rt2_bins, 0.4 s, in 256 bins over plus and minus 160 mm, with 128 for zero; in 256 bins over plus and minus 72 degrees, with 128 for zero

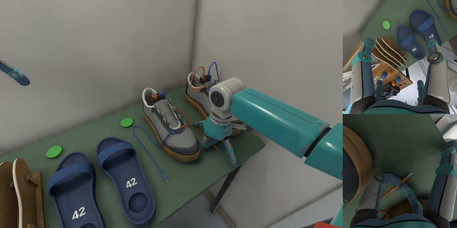R 323 -351 0, 0 0 -100, 6 100 0, 0, tips 0 -6 112, 95 0 109, 0 7 112, -96 0 109. L 479 88 312, 0 0 -100, 0 -100 0, 126, tips 0 73 123, 73 0 123, 0 -73 123, -73 0 123. Base. Head -36 44. Camera 142 -48 462, 58 -42 -70, -59 -81 0

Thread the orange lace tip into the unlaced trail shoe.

0 128 128 149 128 128 128 255 128 127 129 123 128 132 128 129 129 133 128 131 128 128 128 128 128 128 0 128 128 128 128 128 128 128 128 128 128 128 128 128 128 128 128 128
